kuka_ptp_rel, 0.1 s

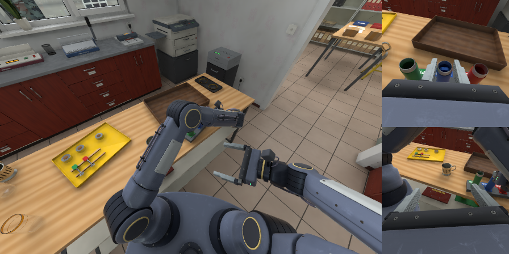R joints 5 -14 -7 148 63 55 43, 270 -76 242, 31 88 -36, 95 -29 12, 110. L joints -33 71 8 65 -85 96 127, 592 29 143, 47 78 -41, 86 -51 0, 35. Torso joints 437. Base. Camera 48 10 685, 62 9 -78, 15 -99 0

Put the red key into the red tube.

L: PTP_REL {A1 -0.03, A2 -1.06, A3 0.33, A4 0.19, A5 0.37, A6 0.01, A7 -1.74}
